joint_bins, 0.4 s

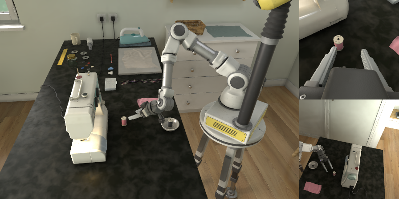R joints -10 60 51 126 -128 76 141, 423 314 825, 76 7 -64, 9 -100 0, 54. Torso joints 250. Camera -231 1005 1629, 50 -63 -59, -78 -63 1

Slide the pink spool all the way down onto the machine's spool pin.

118 147 116 92 120 116 115 119 128
